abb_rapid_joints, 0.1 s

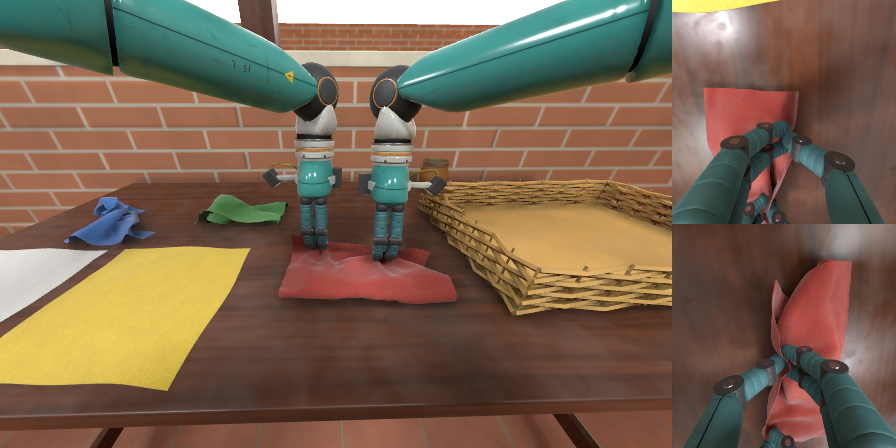R joints 86 31 -81 65 93 -82 -125, 516 -80 33, -14 1 -99, -99 7 14, 0, tips 0 -7 147, 12 4 148, -12 5 148. L joints 90 22 -83 53 -87 80 45, 543 34 36, -8 0 -100, 99 -7 -8, 0, tips 0 5 145, 12 -2 147, -12 -1 147. Torso joints 479. Base. Head 0 29. Camera 199 0 260, 88 0 -48, 0 -100 0
T_ROB_R: MoveAbsJ [85.7,31.3,-80.5,65.4,92.9,-81.5,-125.4], vmax, fine, tool0;
T_ROB_R: g_MoveTo 0.0;
T_ROB_R: Set_thumb [0.0,-6.5,146.6];
T_ROB_R: Set_index [11.5,3.9,147.8];
T_ROB_R: Set_middle [-11.5,5.2,147.8];
T_ROB_L: MoveAbsJ [89.6,21.8,-82.9,53.3,-86.7,79.7,44.9], vmax, fine, tool0;
T_ROB_L: g_MoveTo 0.0;
T_ROB_L: Set_thumb [0.0,5.0,145.4];
T_ROB_L: Set_index [11.5,-2.3,147.2];
T_ROB_L: Set_middle [-11.5,-0.7,146.5];
Set_torso [478.8];
Set_base [0.0,0.0,0.0];
Set_head [0.0,28.7];

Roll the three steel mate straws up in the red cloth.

T_ROB_R: g_MoveTo 0.2;
T_ROB_R: Set_thumb [0.0,3.5,141.6];
T_ROB_R: Set_index [11.5,-3.1,143.8];
T_ROB_R: Set_middle [-11.5,-1.8,143.8];
T_ROB_L: Set_thumb [0.0,-8.3,138.6];
T_ROB_L: Set_index [11.5,8.8,141.9];
T_ROB_L: Set_middle [-11.5,9.0,141.5];
